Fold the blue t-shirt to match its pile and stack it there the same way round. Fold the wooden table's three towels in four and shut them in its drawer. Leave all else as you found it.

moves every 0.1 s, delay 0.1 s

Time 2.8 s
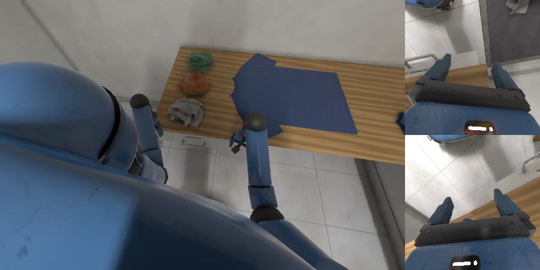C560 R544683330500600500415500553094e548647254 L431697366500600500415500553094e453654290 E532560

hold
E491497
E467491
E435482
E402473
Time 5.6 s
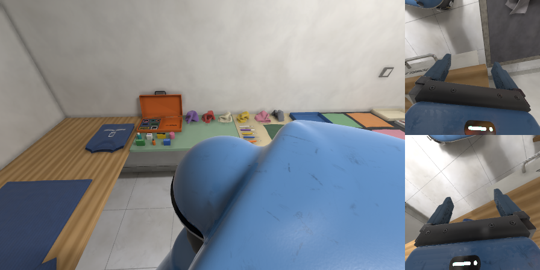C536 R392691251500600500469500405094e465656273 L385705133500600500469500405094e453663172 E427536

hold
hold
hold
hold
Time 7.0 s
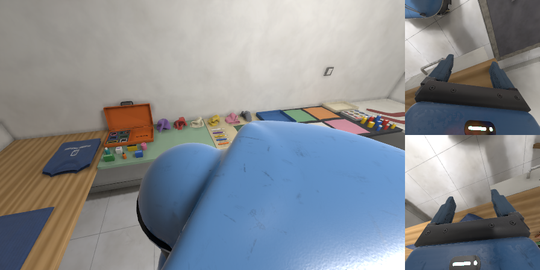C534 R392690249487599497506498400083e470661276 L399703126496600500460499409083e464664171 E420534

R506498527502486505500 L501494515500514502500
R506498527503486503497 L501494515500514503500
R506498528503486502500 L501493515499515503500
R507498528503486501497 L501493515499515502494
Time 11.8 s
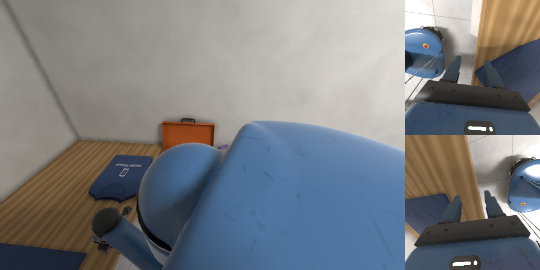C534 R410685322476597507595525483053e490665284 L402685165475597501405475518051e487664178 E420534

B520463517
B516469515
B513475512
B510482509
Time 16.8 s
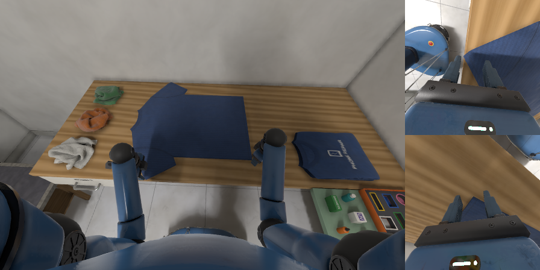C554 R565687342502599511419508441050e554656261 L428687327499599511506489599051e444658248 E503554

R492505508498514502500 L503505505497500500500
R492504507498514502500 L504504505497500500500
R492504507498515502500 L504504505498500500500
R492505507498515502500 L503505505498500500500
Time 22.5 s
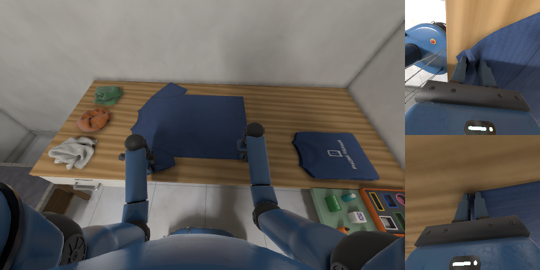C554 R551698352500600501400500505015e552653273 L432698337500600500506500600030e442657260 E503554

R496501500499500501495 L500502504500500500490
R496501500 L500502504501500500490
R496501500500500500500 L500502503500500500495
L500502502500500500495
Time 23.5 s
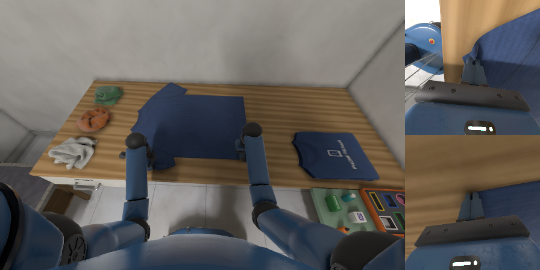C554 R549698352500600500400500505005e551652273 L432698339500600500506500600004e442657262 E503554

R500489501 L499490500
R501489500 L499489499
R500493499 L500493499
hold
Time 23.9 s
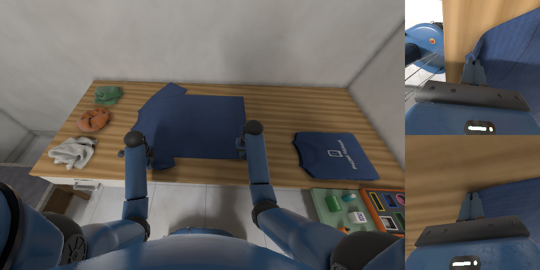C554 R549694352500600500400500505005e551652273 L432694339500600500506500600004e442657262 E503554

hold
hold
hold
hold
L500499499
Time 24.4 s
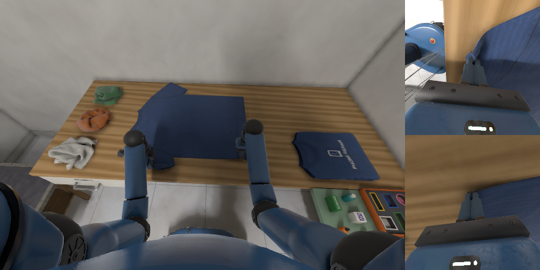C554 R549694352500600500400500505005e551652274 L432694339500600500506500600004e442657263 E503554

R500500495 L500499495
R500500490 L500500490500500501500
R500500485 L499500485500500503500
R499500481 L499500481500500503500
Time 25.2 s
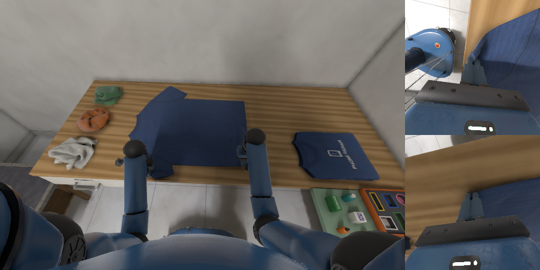C554 R549694339500600500400500505005e551655263 L431694327493600501506500600004e444658252 E503554

R498501476 L498500476500500504500
R498500476 L499500476500500503500
R499500476 L499500476500500503500
R499501476 L499500476500500504500
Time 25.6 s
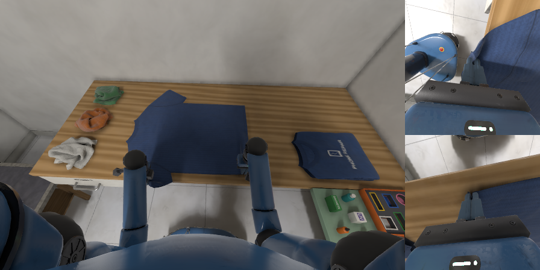C554 R548694329500600501400500505005e551657253 L431694316488599501506500600004e445658240 E503554

R499501476 L499500476500500504500
R499500476 L499500476500500504500
R499500476 L498500476500500504500
R499500476 L499501476500500503500
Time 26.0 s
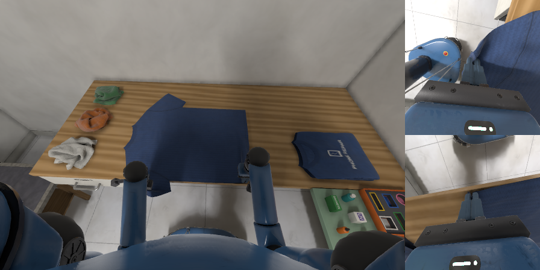C554 R547694318500600501400500505005e552658243 L430694306482598501506500600004e445656229 E503554

R499501476 L499501476500500503500
R499501477 L499500477500500504500
R499500478 L499500478500500504500
R499500480 L499500479500500503500
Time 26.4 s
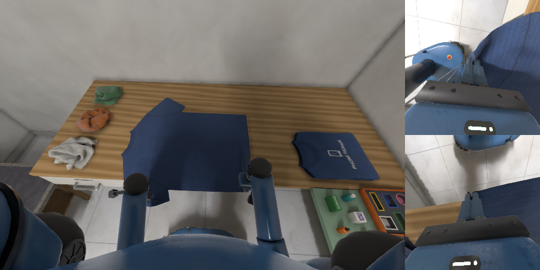C554 R547695308500600500400500505005e552658232 L430694295476597502506500600004e445653217 E503554

R499500484 L499500484500500502500
R499500488 L499500488500500502500
R500500494 L500500494
hold
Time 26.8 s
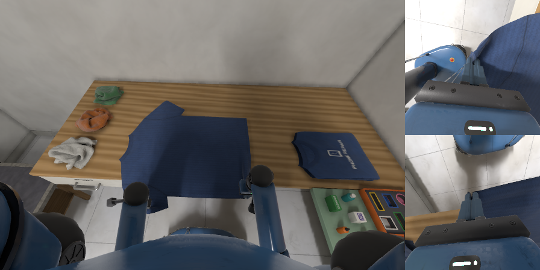C554 R546695302500600500400500505005e553657225 L429694289473596502506500600004e443650209 E503554

R500500500
hold
hold
hold
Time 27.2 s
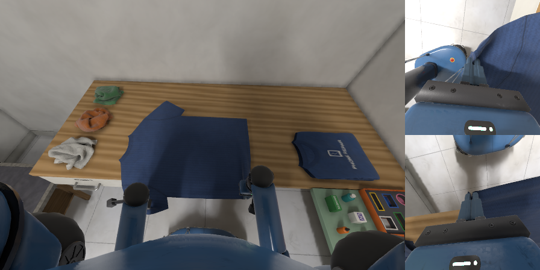C554 R547695301500600500400500505005e553656224 L429694289473596502506500600004e443649208 E503554

hold
hold
R499500500
hold
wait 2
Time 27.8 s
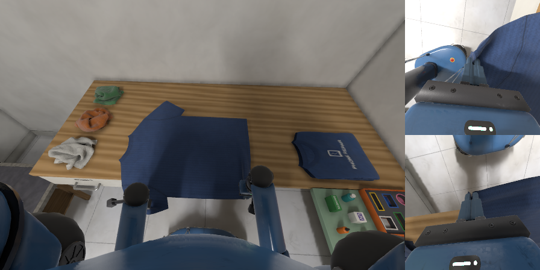C554 R546695301500600500400500505005e553657224 L429694289473596502506500600004e443649209 E503554

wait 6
Re500496499 Le500496500
R500501500e500491497 L500501500e500491499
Re500488497 Le500488499
Re500486497 Le500486499
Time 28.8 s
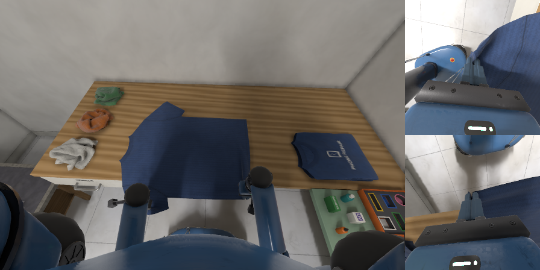C554 R546697301500600500400500505005e553657224 L429697289473596502506500600004e443650208 E503554

Re500484496 Le500484499
Re500481496 Le500482499
Re500480497 Le500480499
Re500479497 Le500480500
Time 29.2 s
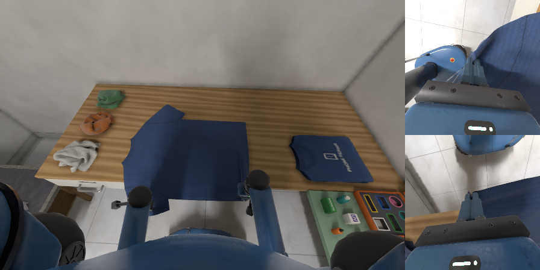C554 R546704301500600500400500505005e553657222 L429704289473596502506500600004e443650208 E503554

Re500479497 Le500480500
Re500479498 Le500480501
Re500479499 Le500480501
Re500479499 Le500480502
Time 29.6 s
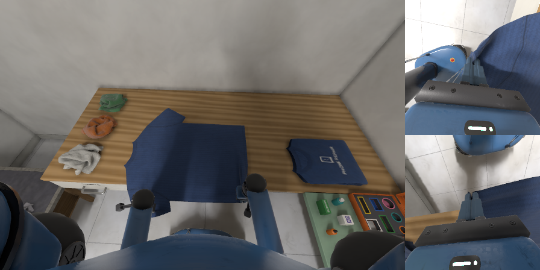C554 R546713301500600500400500505005e553657222 L429713289473596502506500600004e443650208 E503554

Re500481500 Le500482502
R500499500e500484500 L500499500e500485502
Re500486500 Le500487502
Re500488501 Le500489502
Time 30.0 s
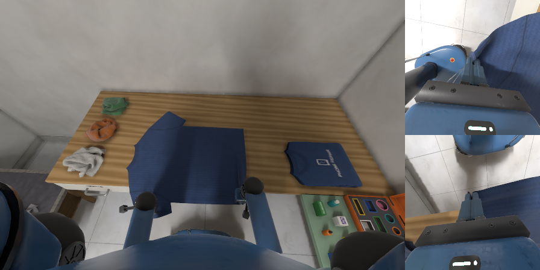C554 R546721301500600500400500505005e553657222 L429721289473596502506500600004e443650209 E503554

Re500491501 L500499499e500491501
R500499500 Le500495501
hold
hold
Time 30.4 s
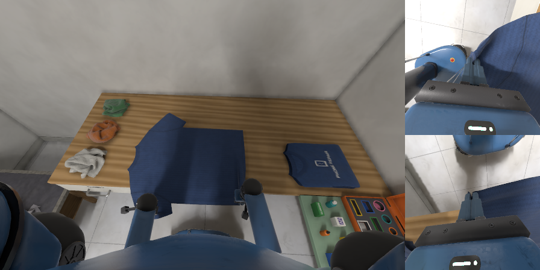C554 R546725301500600500400500505005e553656222 L429725289473596502506500600004e443650210 E503554

hold
R501496500 L500493501500500499500
R501493502 L500486502501500498500
R500490504 L500480504501500497500
R500487506 L500476507501500497500
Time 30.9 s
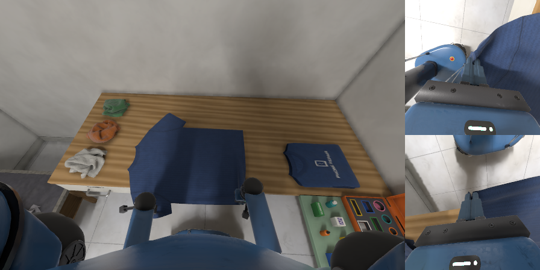C554 R547723302500600500400500505005e553656222 L429720289475597503506499600004e444650209 E503554

R501486507 L501474511501500497500
R501487509 L501474513501500496500
R501488510 L501475515501500496500
R501488511 L500476518502500496500
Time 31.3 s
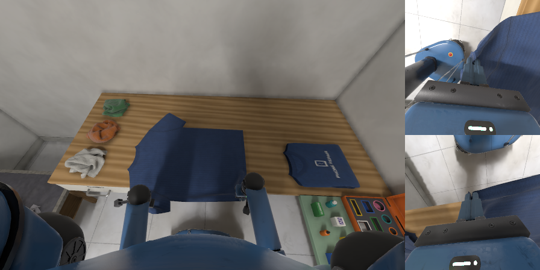C554 R547717305500600500400500505005e553657225 L430709294481598504506497600004e446651211 E503554

R501488513499500500500 L501478521502500496500
R501489514 L501479524501500497500
R501491514499500500500 L501482527501501497500
R501492515 L501484528502501497500
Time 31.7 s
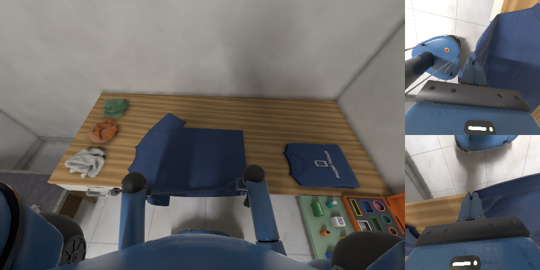C554 R547712311500600499400500505005e552658231 L430700304486599507505494600004e447654220 E503554

R501493515499500500500 L502487528502500497500
R501495514 L502489528502500497500
R501495514499500500500 L501491529503500497500
R501495515498500500500 L501492530503500496500
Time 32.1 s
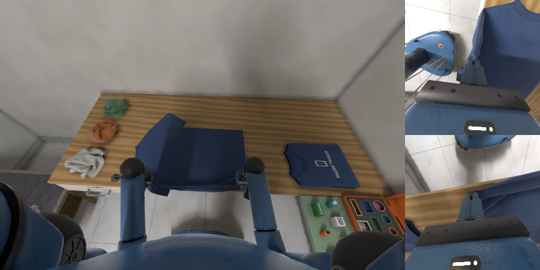C554 R548710317499600498400500505005e552658238 L431694317491599510506491599004e446657233 E503554

R501496515 L501494531502500497500
R501498515499500500500 L502496532501500497500
R501499515498500500500 L502498531
R501500514498500500500 L501500530500500498500
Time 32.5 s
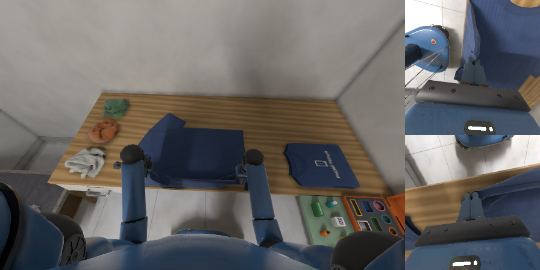C554 R548708324499600495400500505005e552658246 L432692330496599512505488599004e444658246 E503554

R501501513498500500500 L502503530499501498500
R501501512497500500500 L501505529498500499500
R501502512497500500500 L501506529498500499500
R500503511497500500500 L502507529498500499500
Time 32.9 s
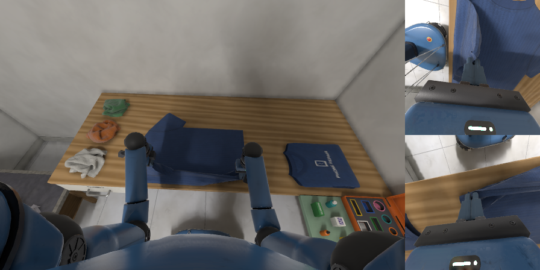C554 R549709330499600491400500505005e551657255 L432694344498600509505491599004e443657260 E503554

R500504510497500500500 L502509527498500499500
R501505510497500500500 L501511526497500499500
R501507510497500500500 L501514525497500499500
R501508509497500500500 L501517525496500499500
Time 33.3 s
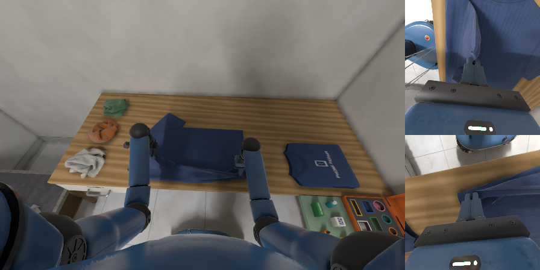C554 R549711334499599486400500505005e551656262 L433699356499600505505495600004e441654273 E503554

R501509507496500500500 L501520522496500500500
R501509505496500501500 L501521519496500500500
R501510503496500501500 L501523514495500500500
R500511502496500500500 L501524512494500500500
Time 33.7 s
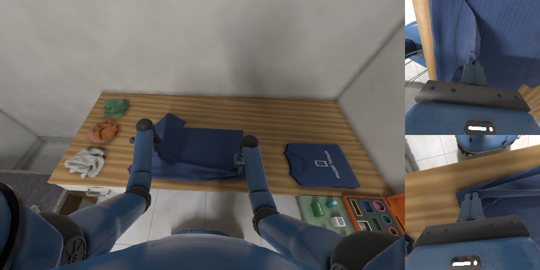C554 R549715337498598480400499505005e551654268 L434708365500600498505502600004e441650285 E503554

R500511501496500500500 L501525509494500501500
R500511501496500500500 L500524507494500501500
R501509500497500500500 L500520504495500500500
R500507499498500500500 L500514502497500500500
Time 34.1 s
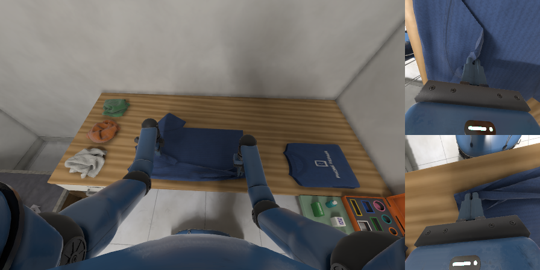C554 R549721338498597474400500505005e551652274 L434719369499599488505512599004e440643297 E503554

L500508500
L500502499500500500500
L500499499
hold
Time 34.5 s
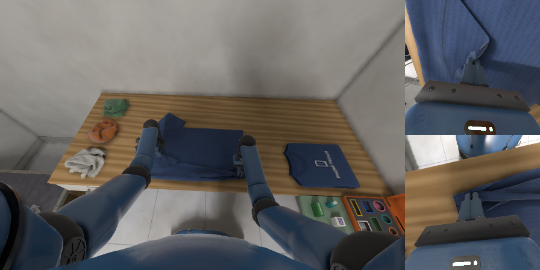C554 R549722338498596473400500505005e551652275 L434722369499599486505514599004e440640301 E503554

hold
hold
hold
hold
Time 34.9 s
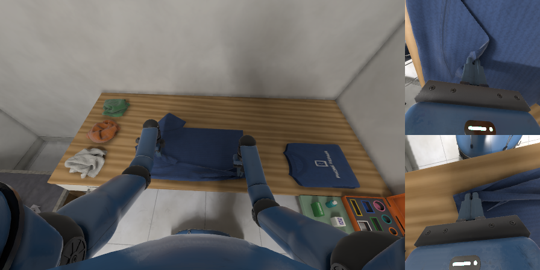C554 R549722338498596473400500505005e551652275 L434722369499599486505514599004e440641301 E503554

hold
L500500500499500500500
hold
R500499499499500500500
R500496495497500500500
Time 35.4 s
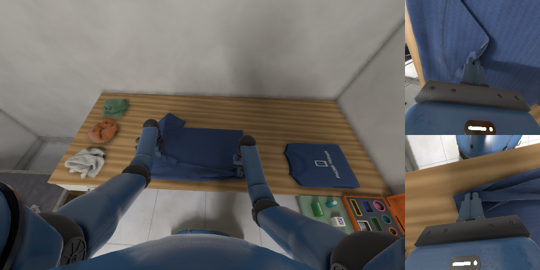C554 R549722338498596473400500505005e551652275 L434722369499599485505515599004e440640302 E503554

R500492490494500500500
R500489484492500501500 L500499499
R499489481493500501500
R499494480495500500500
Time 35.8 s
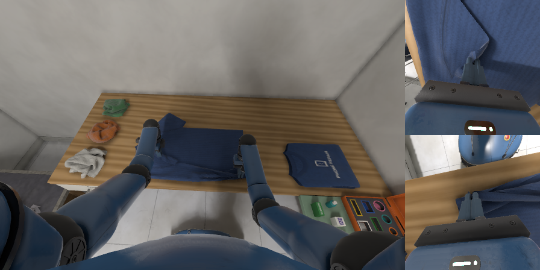C554 R549719334498594465400500506005e551652275 L434722369499599485505515599004e440640302 E503554

R499499480
R499502480
R499503482
R499503486
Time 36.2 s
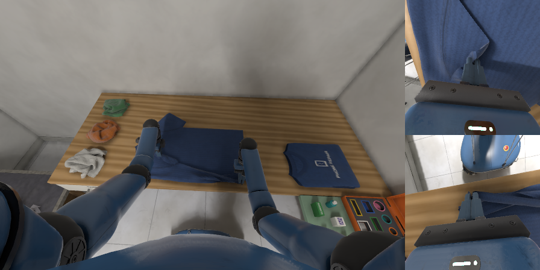C554 R549718325498592461400500506005e551654268 L434722369499599485505515599004e440640302 E503554

R500503491
hold
hold
R500500500
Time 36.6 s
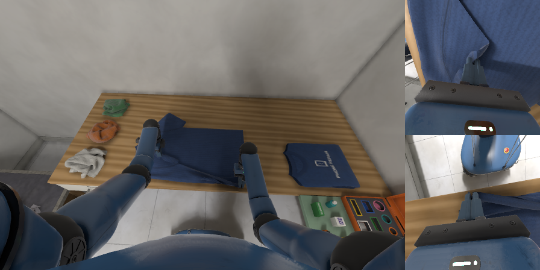C554 R548719321498592461400500506005e551655264 L434722369499599485505515599004e440640302 E503554

hold
hold
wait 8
R500499500501503499500
R500499500503506497500
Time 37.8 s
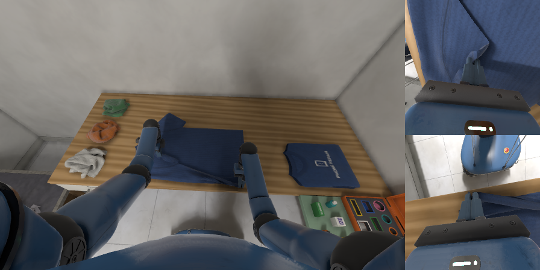C554 R548719321498592461400500506005e551655264 L434722369499599485505515599004e440640302 E503554

R500498501504510496500
R499498501505513495500
R499498501506514495500
R499498501506516495500
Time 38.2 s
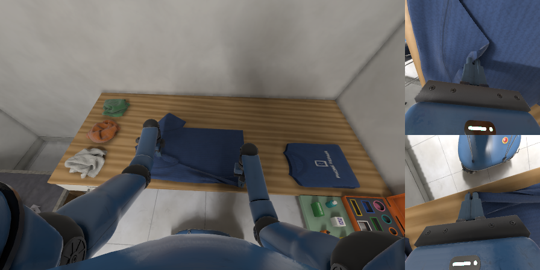C554 R548718321498594467402505520005e551656261 L434722369499599485505515599004e440640302 E503554

R500497502506517495500
R500498502505517495500
R499498502505517495500
R499498502505516496500
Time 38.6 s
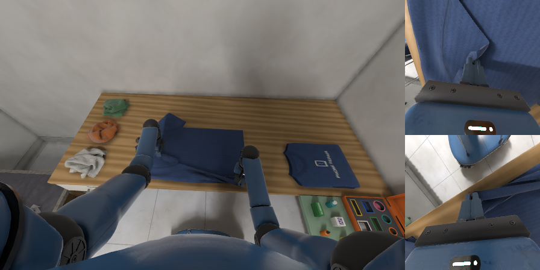C554 R548717322498597476411509545005e551657257 L434722369499599485505515599004e440640302 E503554

R500498502505517496500
R500498502505517497500
R499498502504517497500
R499498502503517497500
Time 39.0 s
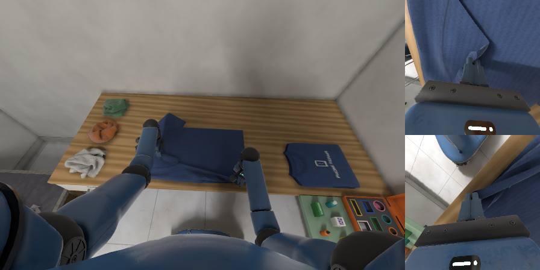C554 R548717323499599484426510567005e551657253 L434722369499599485505515599004e440640302 E503554

R500499502503517497500
R500499502503518498500
R500499501502518498500
R500499501501517498500
